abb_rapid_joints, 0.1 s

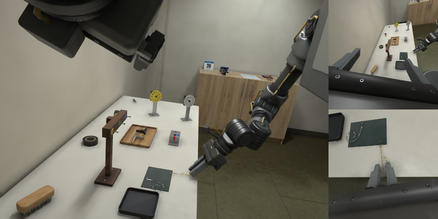R joints 14 27 -78 112 44 -65 -157, 410 -103 820, 62 16 -77, 25 -97 0, 14. L joints 59 75 -39 98 -53 41 -143, 535 372 1272, 35 -87 -34, -88 -20 -42, 110. Torso joints 855. Camera 397 624 1285, 18 -93 -33, -97 -22 10
T_ROB_R: MoveAbsJ [14.1,26.9,-78.1,111.7,44.0,-64.9,-156.7], vmax, fine, tool0;
T_ROB_R: g_MoveTo 14.5;
T_ROB_L: MoveAbsJ [59.1,74.7,-39.1,97.9,-53.4,41.3,-142.6], vmax, fine, tool0;
T_ROB_L: g_MoveTo 110.0;
Set_torso [855.0];

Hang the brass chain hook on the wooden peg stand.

T_ROB_R: MoveAbsJ [14.1,26.5,-76.3,112.1,40.9,-67.6,-155.3], vmax, fine, tool0;
T_ROB_L: MoveAbsJ [59.2,74.6,-39.2,97.7,-53.5,41.3,-142.7], vmax, fine, tool0;
